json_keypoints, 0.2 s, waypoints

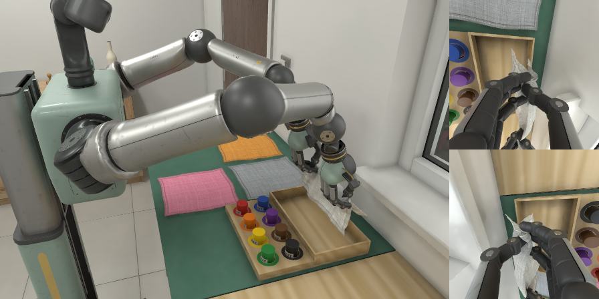R 676 -236 168, 33 1 -95, -95 0 -33, 0, tips 0 -3 142, 23 2 143, 0 14 148, -23 2 144. L 668 -66 179, 33 0 -94, 94 -1 33, 0, tips 0 5 142, 23 2 143, 0 -13 148, -23 1 143. Base. Camera 175 -890 721, 23 86 -46, 96 -27 -2
{"right": {"points": [637.1, -236.8, 281.1, 685.5, -235.9, 170.9, 666.6, -235.9, 164.4], "thumb": [0.0, -2.6, 141.6], "index": [23.0, 1.9, 143.4], "middle": [0.0, 14.0, 148.4], "ring": [-23.0, 1.6, 143.8]}, "left": {"points": [628.7, -66.3, 292.0, 677.6, -66.3, 182.0, 658.7, -66.2, 175.4], "thumb": [0.0, 4.6, 142.3], "index": [23.0, 2.0, 143.2], "middle": [0.0, -12.6, 148.3], "ring": [-23.0, 1.0, 143.5]}, "base": [0.0, 0.0, 0.000]}

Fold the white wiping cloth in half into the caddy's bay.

{"right": {"points": [638.0, -235.9, 266.9, 692.1, -234.9, 159.3, 673.5, -234.9, 151.8], "thumb": [0.0, 4.8, 138.2], "index": [23.0, 1.0, 143.0], "middle": [0.0, 0.1, 143.1], "ring": [-23.0, 0.6, 143.6]}, "left": {"points": [631.8, -65.6, 281.0, 686.2, -65.6, 173.6, 667.7, -65.5, 166.1], "thumb": [0.0, -4.6, 137.7], "index": [23.0, 1.8, 143.2], "middle": [0.0, 2.0, 142.6], "ring": [-23.0, 2.0, 143.0]}, "base": [0.0, 0.2, 0.000]}
